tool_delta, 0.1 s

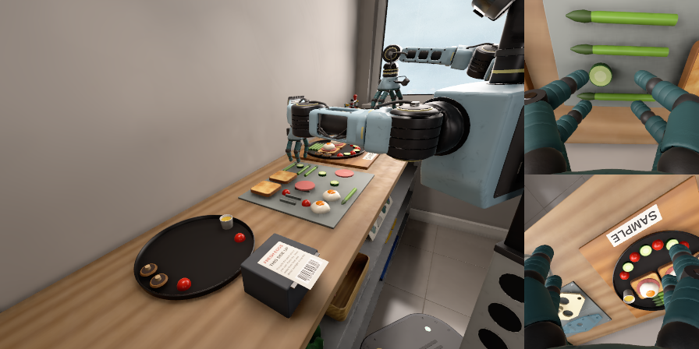R 535 200 1097, 0 100 0, -94 0 -35, 112, tips 19 -66 131, 19 66 131, -19 66 131, -19 -66 131. L 127 355 1000, 0 100 -1, -59 -1 -81, 44, tips 19 30 131, 19 -30 131, -19 -30 131, -19 30 131. Base. Camera 418, -3 39 92, 100 8 0

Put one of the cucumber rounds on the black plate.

R500500500 L499483502501499502499t500500500i500500501m500501500r500500500 B500500500
